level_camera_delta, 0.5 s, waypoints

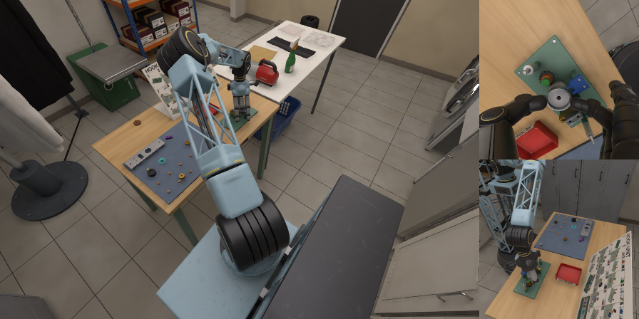R 0 804 963, -1 100 -2, 18 -2 -98, 38, tips 0 -32 158, 30 99 175, 0 29 160, -30 99 175. Base. Camera 863, 0 81 59, 100 0 0

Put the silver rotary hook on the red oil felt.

R500507500500500500485t500504499i500500500m500494498r500500500 B500500500
